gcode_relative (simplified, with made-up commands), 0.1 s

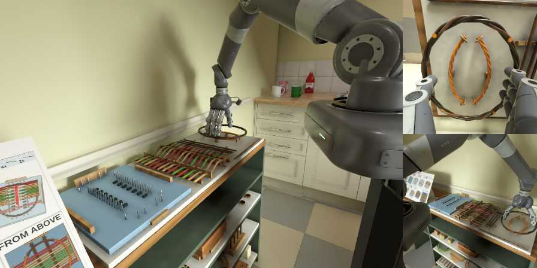R 432 -536 77, 0 0 -100, 41 91 0, 150, tips 0 -87 176, 30 85 179, 0 86 178, -30 85 179. Base. Camera 309 518 390, 20 -93 -31, -98 -20 -4

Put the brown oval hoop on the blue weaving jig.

G91 G1 X5.1 Y11.4 Z10.1 A0.0 B0.0 C0.0 S152.3
M100 (thumb) 0.0 -1.1 -0.1
M100 (index) 0.0 1.2 -0.7
